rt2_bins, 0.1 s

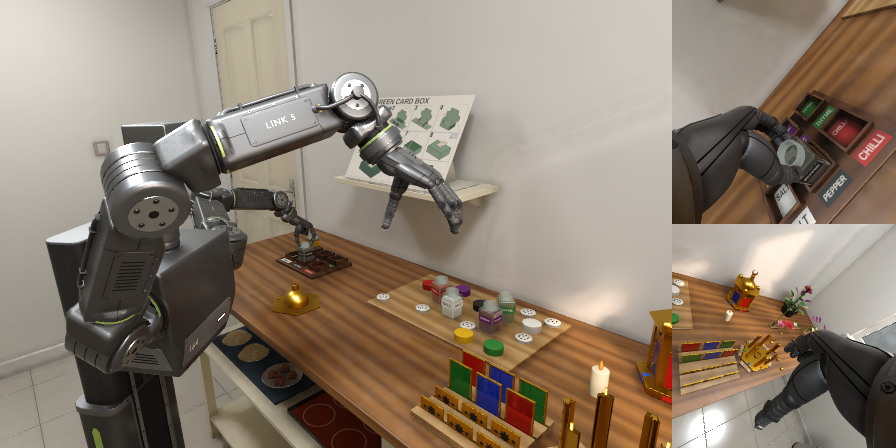R 567 -107 1299, 0 0 -100, 100 0 0, 81, tips 13 -10 103, 18 89 104, 3 90 105, -11 90 102, -24 88 86. L 104 758 952, 0 0 -100, -77 -64 1, 33, tips 12 -14 105, 20 -59 106, 5 -60 105, -9 -36 47, -18 -35 43. Base. Camera 597 -741 1491, -23 93 -29, 97 22 -5

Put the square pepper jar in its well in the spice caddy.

0 128 128 128 128 128 128 0 128 128 128 128 128 128 128 128 128 128 128 128 128 128 128 133 124 134 128 128 128 130 128 130 128 128 126 128 128 126 128 128 128 128 128 128 128 128 128 128
